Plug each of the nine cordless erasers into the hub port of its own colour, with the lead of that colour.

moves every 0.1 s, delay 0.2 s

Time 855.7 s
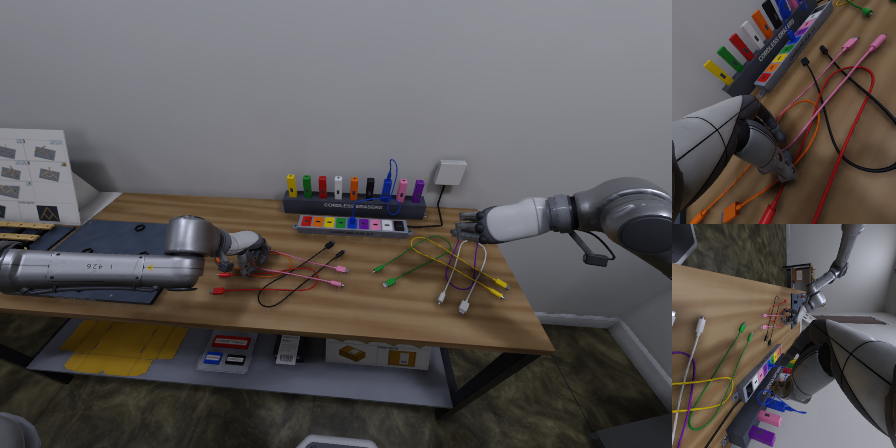C543 R570594346480567572404500473015t515529634i516573635m507547580r489543571e649584249 L444640356500600501446500416008t517466622i518433623m507453580r489457571e359560289 E504542

Lt500497500i500503500
Lt501495500i501505500
Lt501494500
Li500504501
L500501499t501495500i500504501
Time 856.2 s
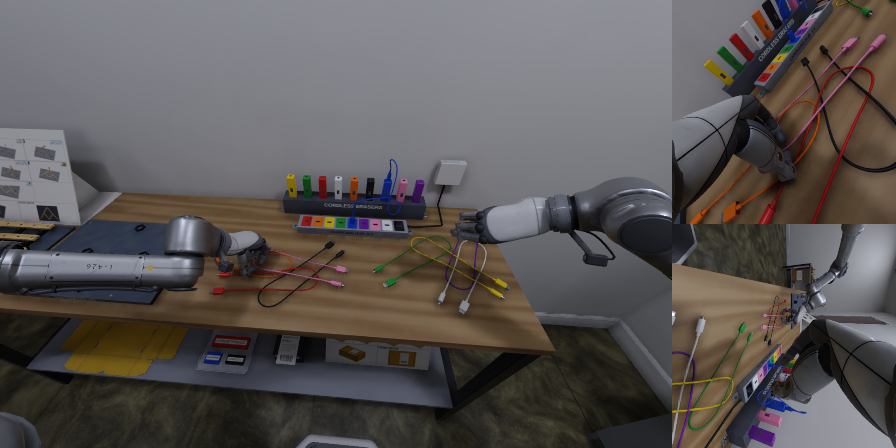C543 R570594346480567572404500473015t515529634i516573635m507547580r489543571e649584250 L444640355500600500446500416003t517464623i519436623m507453580r489457571e359560289 E504542

Lt501494500i500504501
Lt501494500i501505500
Lt501494500i501505500
Lt501493499i500505499
Lt501493499i500505499
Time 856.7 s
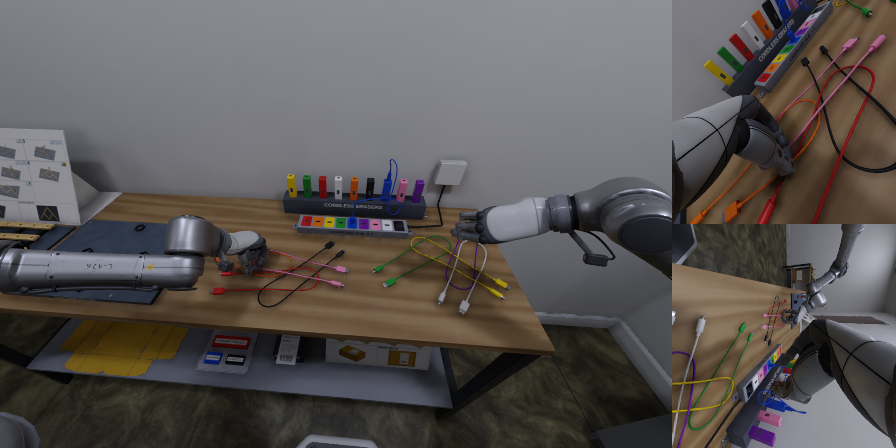C543 R570594346480567572404500473015t515529634i516573635m507547580r489543571e649584249 L444639355500600500446500416000t518458623i520442624m507453580r489457571e359560289 E504542

Lt501498499
Lt501496498i501503499
Lt501492497i501506497m500500497r500500498
L500499499t501491497r500500497
L500498499t501491497m500500496r500500497
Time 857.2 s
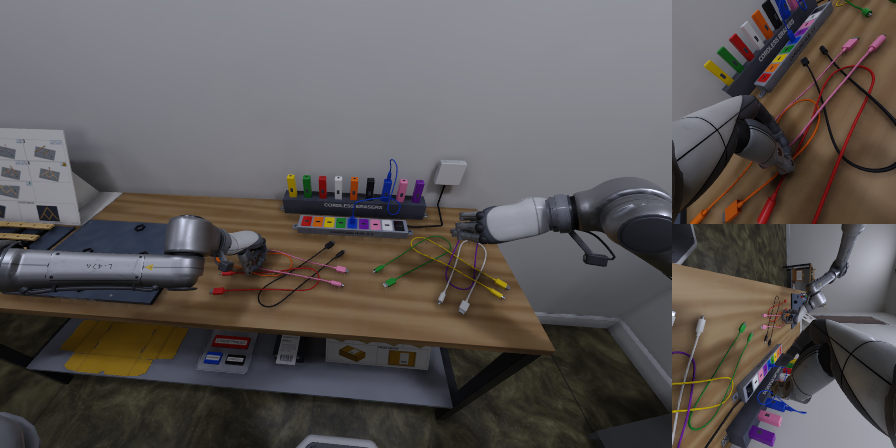C543 R571594346480567572404500473015t515529634i516573635m507547580r489543571e649584249 L444639355500600500446500416000t518457623i520444624m507452579r489457570e359560289 E504542

L500495499t501492497m500500497r500500497
L500491499t501492497m500500497r500500497
L500485499t501492497m500500497r500500497
L500479499t501492497m500500497r500499497
L501468499t501492497m500500497r500499497
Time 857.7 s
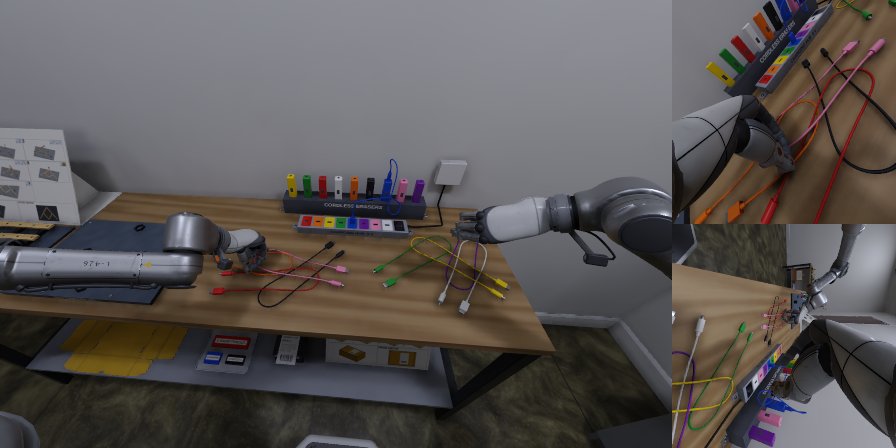C543 R570594346480567572404500473015t515529634i516573635m507547580r489543571e649584249 L444636355500600500446500416000t518457624i519444624m507452574r489457566e359557289 E504542

R500499499 L503456500t501492497m500500497
L503448501m500500497r500499498
L504445501
L505445501499500500500r500499499
L506445502e503468499
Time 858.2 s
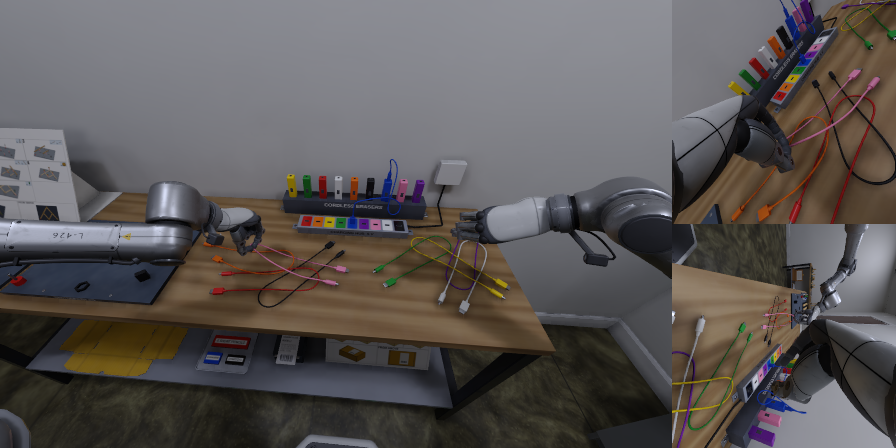C543 R571594346480567572404500473015t515529634i516573635m507547580r489543571e649584249 L445612356500600501446500416000t518456624i519444624m507452570r489455562e358544287 E504542

L506445502e504469499
L506446502e504473499
L506446502e506476501
L506445503e507478502
L506445503e508479503
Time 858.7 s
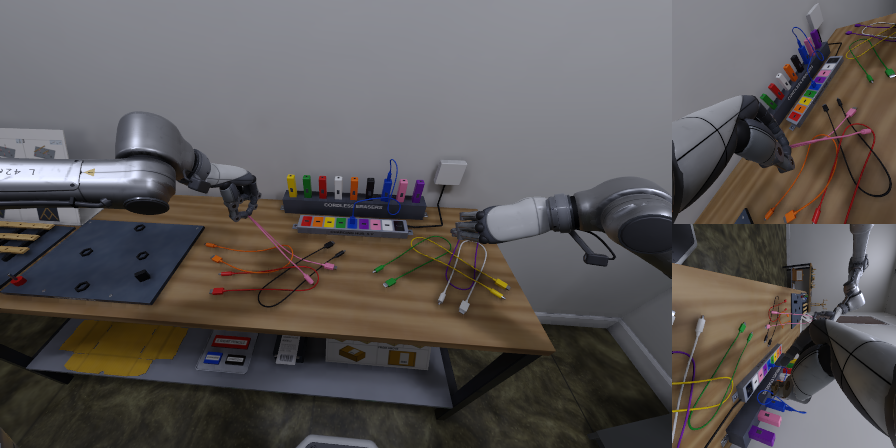C543 R571594346480567572404500473015t515529634i516573635m507547580r489543571e649584249 L448587357500600500446500416000t518456624i519444624m507452569r489454561e360529286 E504542

L507446503e508480504
L508446503
L508446502
L507449502
L506455502
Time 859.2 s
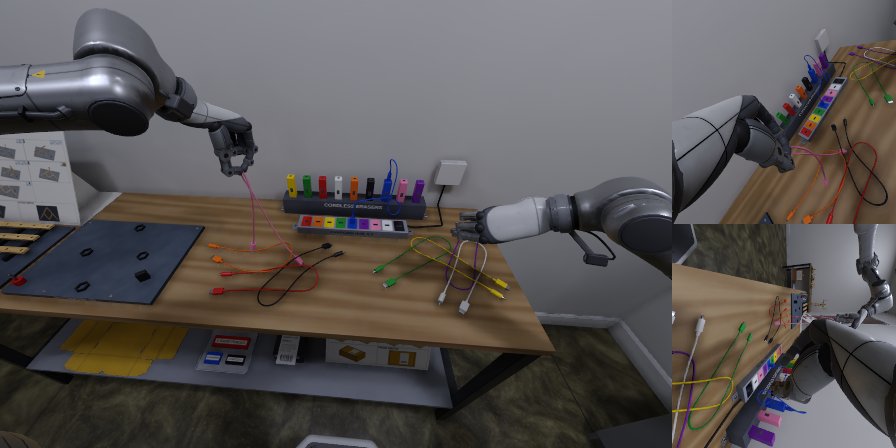C543 R571594346480567572404500473015t515529634i516573635m507547580r489543571e649584249 L452560359500600500446500416000t518456624i519444624m507452569r489454561e364519288 E504542

L505463502
L504469502
L503474501
L503479500e507490503
L502486500e505493502
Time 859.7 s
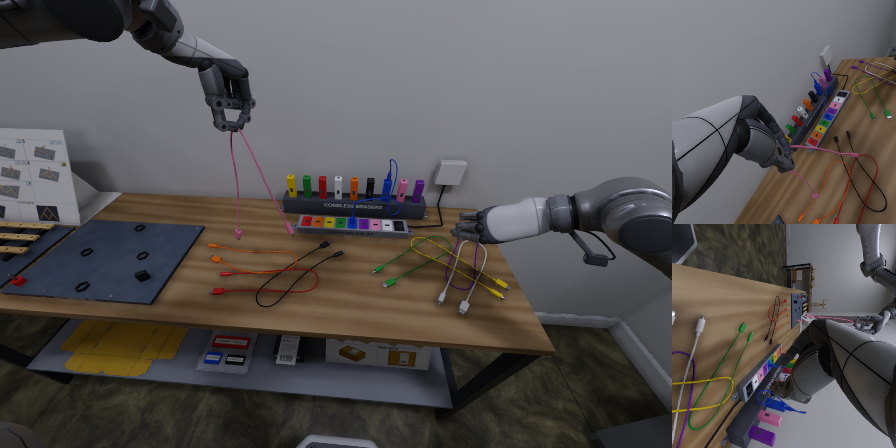C543 R570594346480567572404500473015t515529634i516573635m507547580r489543571e649584249 L454540360500600500446500416000t518456624i519444624m507452569r489454561e369513291 E504542

L501493499
hold
hold
hold
hold
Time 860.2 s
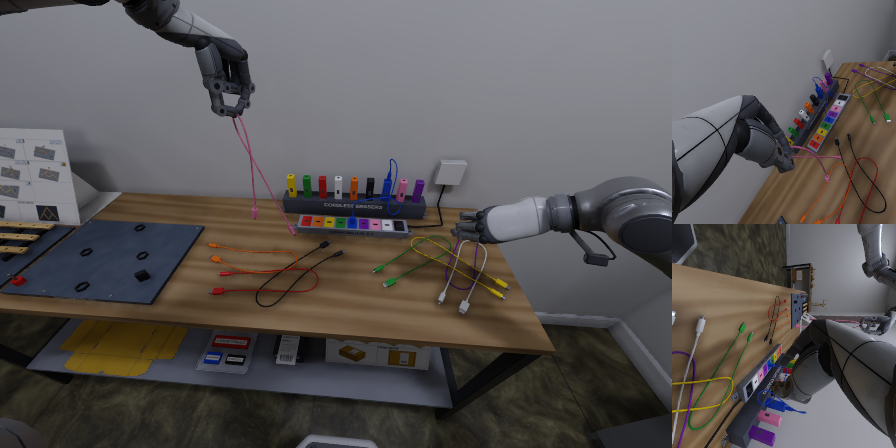C543 R571594346480567572404500473015t515529634i516573635m507547580r489543571e649584249 L455538361500600500446500416000t518456624i519444624m507452569r489454561e370511291 E504542

L499499499
hold
hold
L499500499
hold
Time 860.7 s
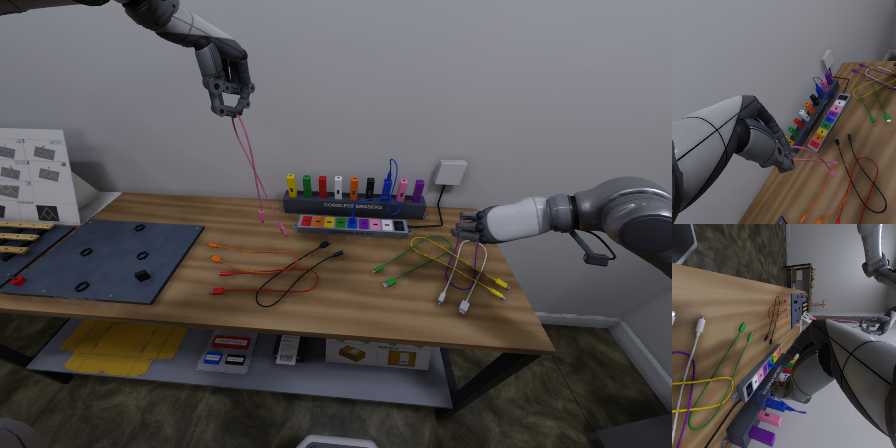C543 R571594346480567572404500473015t515529634i516573635m507547580r489543571e649584249 L455538361500600500446500416000t518456624i519444624m507452569r489454561e370511291 E504542

hold
hold
hold
hold
hold
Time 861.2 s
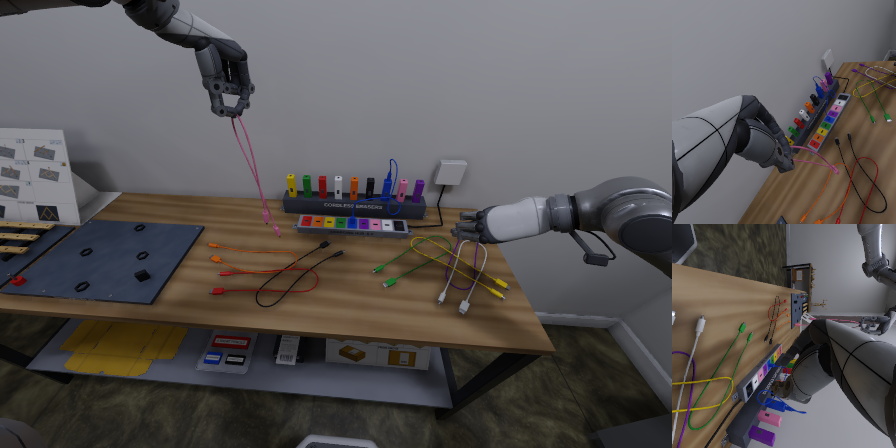C543 R570594346480567572404500473015t515529634i516573635m507547580r489543571e649584249 L455538361500600500446500416000t518456624i519444624m507452569r489454561e370511291 E504542

hold
hold
hold
hold
hold
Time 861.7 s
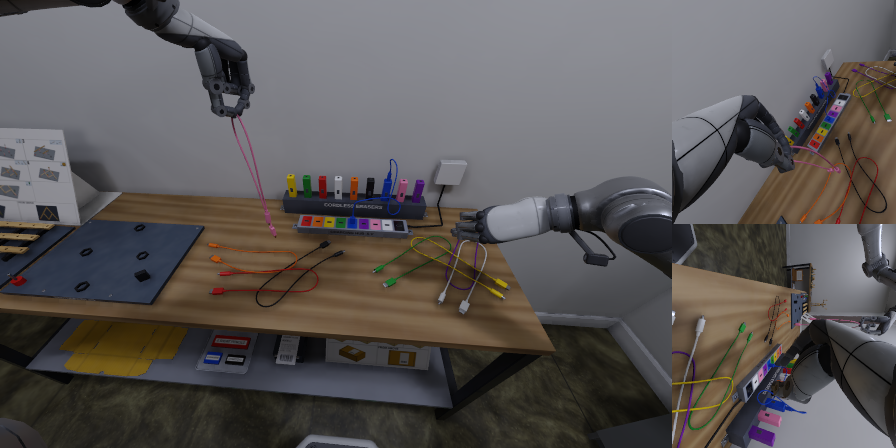C543 R570594346480567572404500473015t515529634i516573635m507547580r489543571e649584249 L455538361500600500446500416000t518456624i519444624m507452569r489454561e370511291 E504542

hold
hold
hold
hold
hold
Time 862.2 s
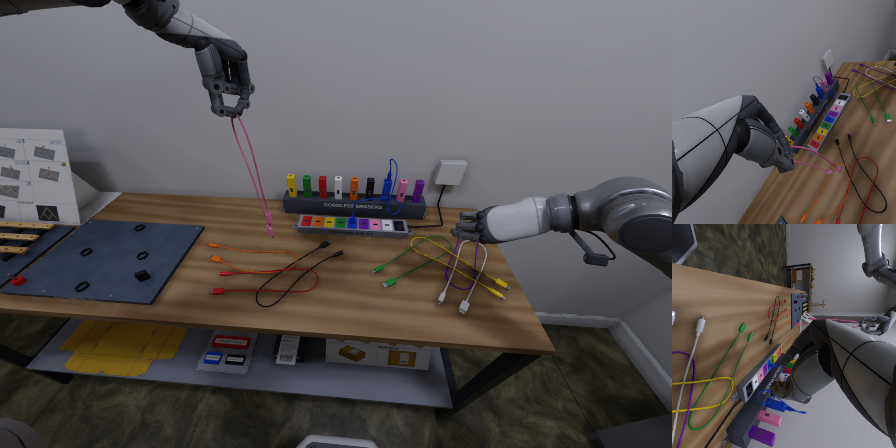C543 R570594346480567572404500473015t515529634i516573635m507547580r489543571e649584249 L455538361500600500446500416000t518456624i519444624m507452569r489454561e370511291 E504542

hold
hold
hold
hold
hold
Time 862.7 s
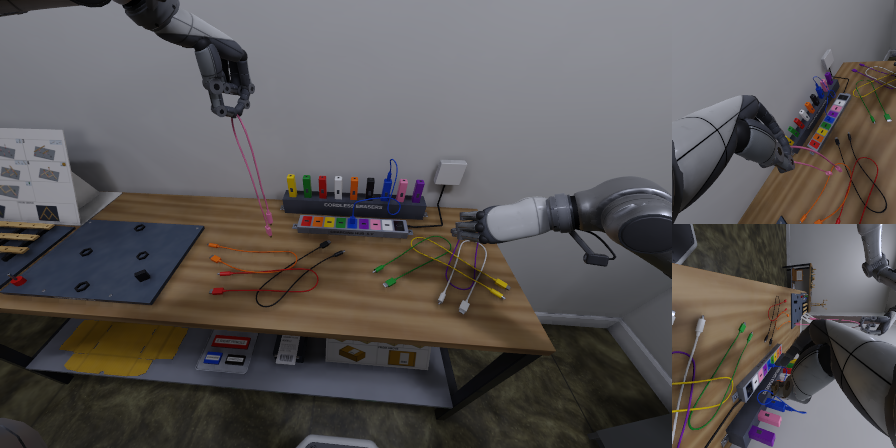C543 R571594346480567572404500473015t515529634i516573635m507547580r489543571e649584249 L455538361500600500446500416000t518456624i519444624m507452569r489454561e370511291 E504542

hold
hold
hold
hold
hold
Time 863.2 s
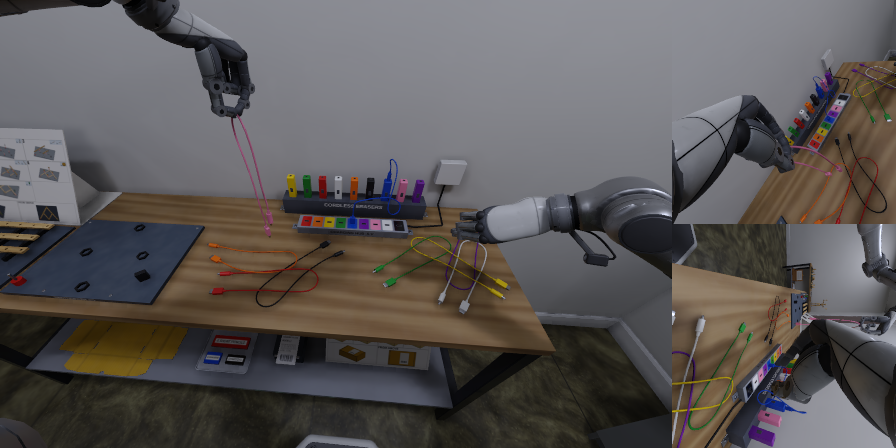C543 R571594346480567572404500473015t515529634i516573635m507547580r489543571e649584249 L455538361500600500446500416000t518456624i519444624m507452569r489454561e370511291 E504542

L496499501500501500500
L491500504500503500500
L486501507501506500500
L484501509501507499500
L481502511500509499500
L479503513500511500500
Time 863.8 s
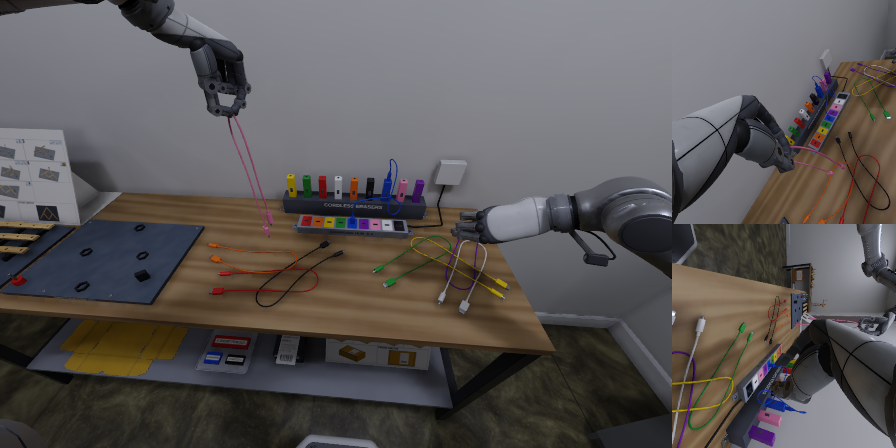C543 R570594346480567572404500473015t515529634i516573635m507547580r489543571e649584249 L451538363500600500442500419000t518456624i519444624m507452569r489454561e368513290 E504542

L477503515500513500500
L476503515500515500500
L476505515500517500500
L476506515501519501500
L477507515501520501500
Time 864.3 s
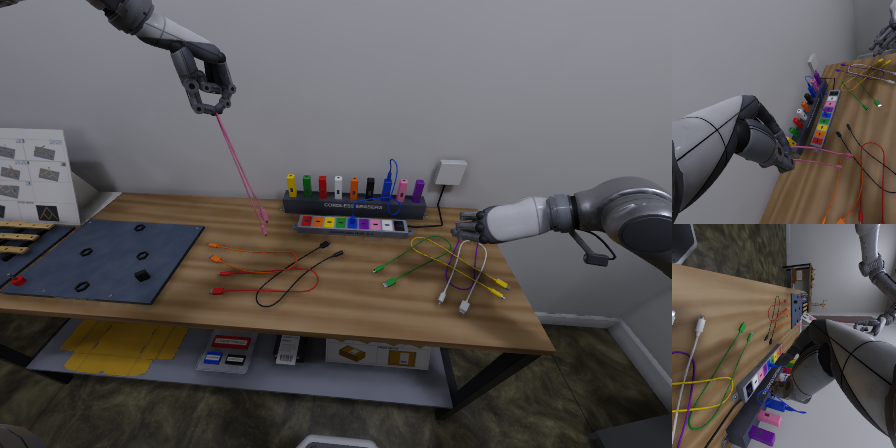C543 R571594346480567572404500473015t515529634i516573635m507547580r489543571e649584249 L440540371501600500425500434000t518456624i519444624m507452569r489454561e367517291 E504542

L479506514500520500500
L481507513500519500500e509506515
L482508511500519500500
L483508510500520501500
L484509509500520501500
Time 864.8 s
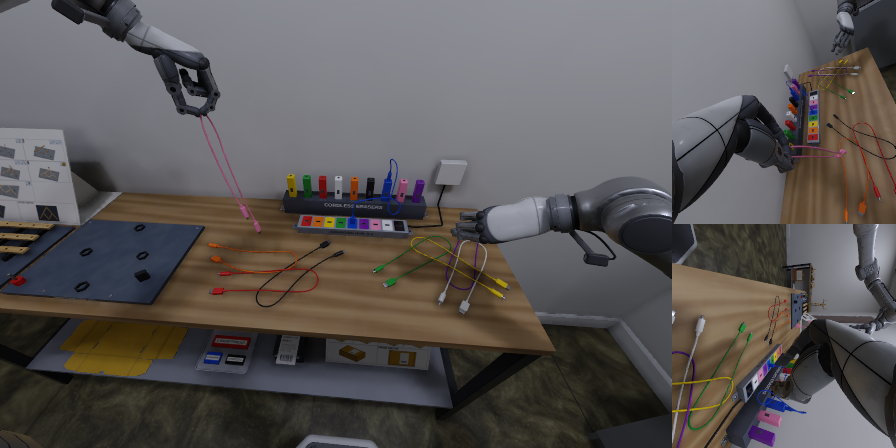C543 R571594346480567572404500473015t515529634i516573635m507547580r489543571e649584249 L428545379501600500406501466000t518456624i519444624m507452569r489454561e370521297 E504542

L486509509501520501500
L487510508500519500500
L488511507500519500500
L489512506500519501500
L491512505500518501500
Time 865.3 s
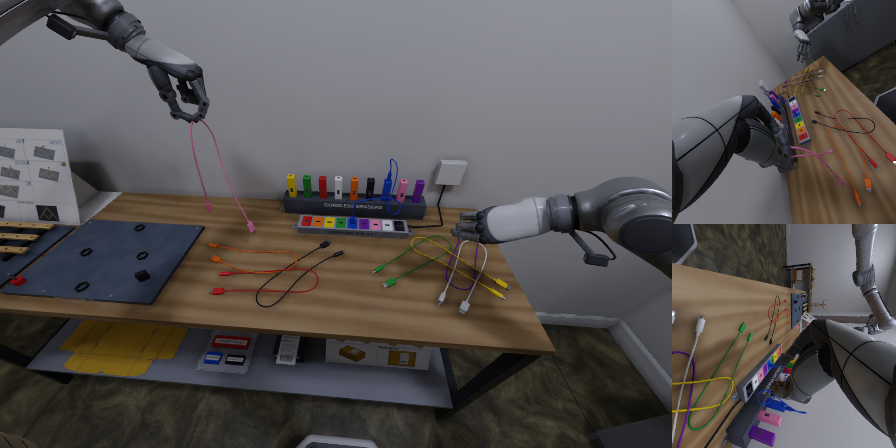C543 R571594346480567572404500473015t515529634i516573635m507547580r489543571e649584249 L422549383501600500400501497000t518456624i519444624m507452569r489454561e377525307 E504542

L493512504500516501500
L494512503500514501500
L495512502500512501500
L496515501500509501500e511504510
L499519500500505500500e505505506
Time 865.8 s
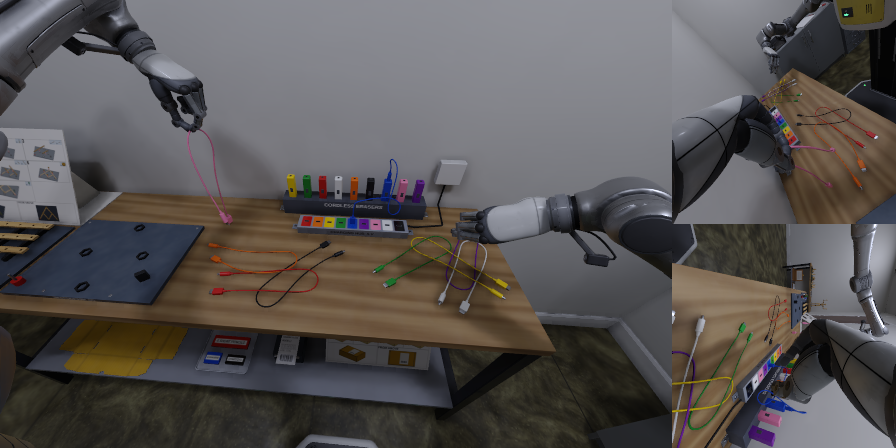C543 R570594346480567572404500473015t515529634i516573635m507547580r489543571e649584249 L417557386500600500404500528000t518456624i519444624m507452569r489454561e384529314 E504542

L506523497500502500500
L514526494
L523533490
L530539488
L534542487
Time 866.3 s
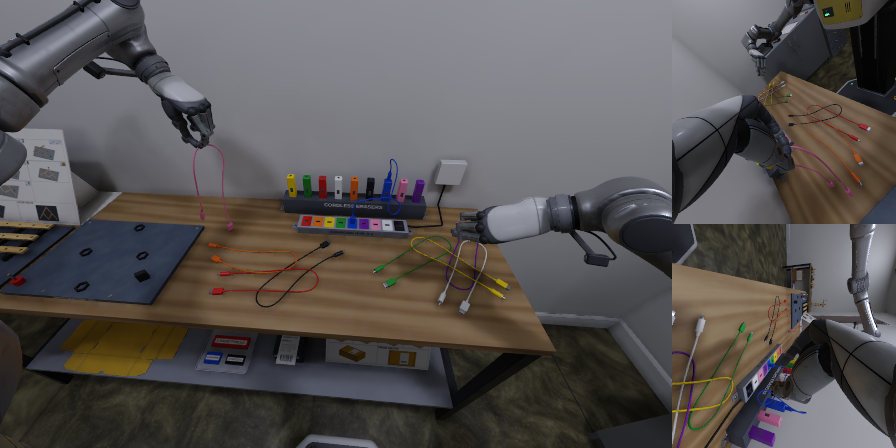C543 R571594346480567572404500473015t515529634i516573635m507547580r489543571e649584249 L421568385500600500405500533000t518456624i519444624m507452569r489454561e382534314 E504542

L535541487
L536541486e498517501
L536540486e501515503
L537539486
L538539486
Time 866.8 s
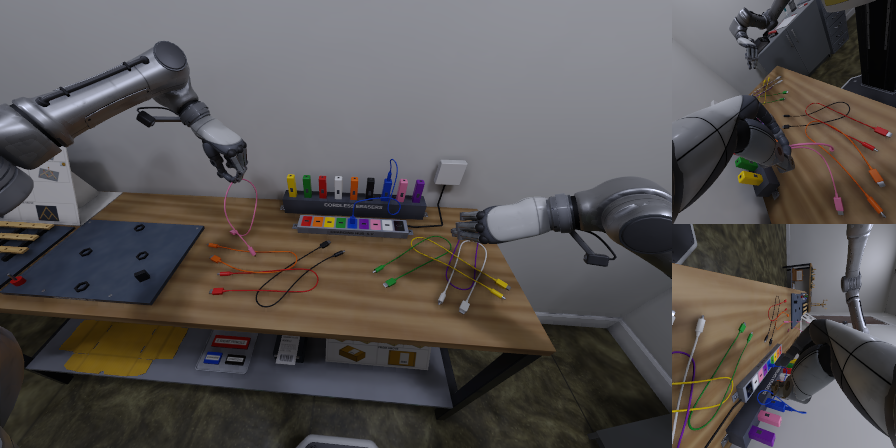C543 R571594346480567572404500473015t515529634i516573635m507547580r489543571e649584249 L440592379500600500405500533000t518456624i519444624m507452569r489454561e379543313 E504542

L538539486
L538539485
L539537485e511517509
L539537485
L540536485
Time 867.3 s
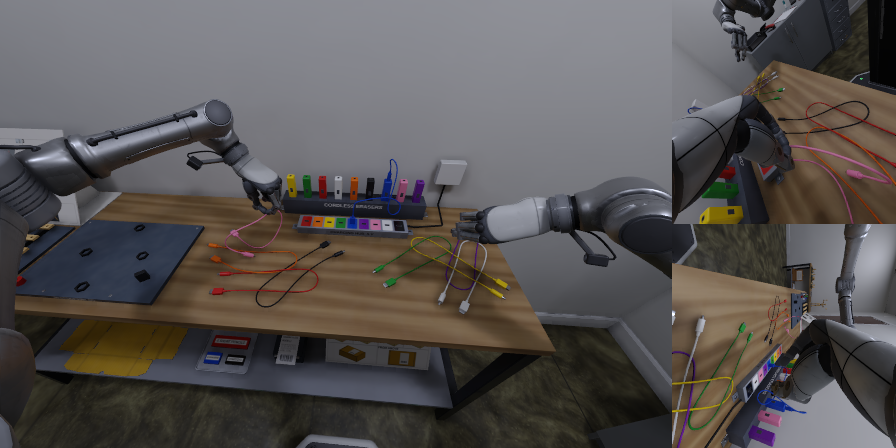C543 R570594346480567572404500473015t515529634i516573635m507547580r489543571e649584249 L459612372500600500405500533000t518456624i519444624m507452569r489454561e383553316 E504542

L540537485
L540536485
L539535486
L534529487e521518510
L526523489e517511508
